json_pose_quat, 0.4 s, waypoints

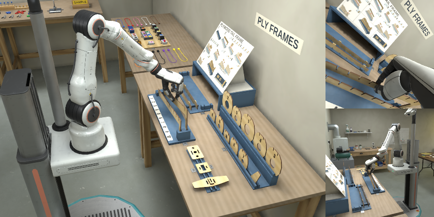R 537 232 125, 9 -16 -98, 99 -10 10, 0, tips 22 56 176, 24 75 178, 9 64 89, -14 61 79, -31 60 72. Base. Camera 101 -1164 1051, 21 80 -56, 97 -26 0
{"arm": {"position": [0.537, 0.232, 0.125], "rotation": [0.088, 0.740, 0.666, -0.021], "gripper": 0.000, "thumb": [0.022, 0.056, 0.176], "index": [0.024, 0.075, 0.178], "middle": [0.009, 0.064, 0.089], "ring": [-0.014, 0.061, 0.079], "little": [-0.031, 0.060, 0.072]}, "base": [0.000, 0.000, 0.000]}

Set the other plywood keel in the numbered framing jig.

{"arm": {"position": [0.537, 0.238, 0.116], "rotation": [0.087, 0.740, 0.667, -0.019], "thumb": [0.023, 0.068, 0.172], "index": [0.026, 0.060, 0.173], "ring": [-0.015, 0.061, 0.079], "little": [-0.030, 0.059, 0.072]}}
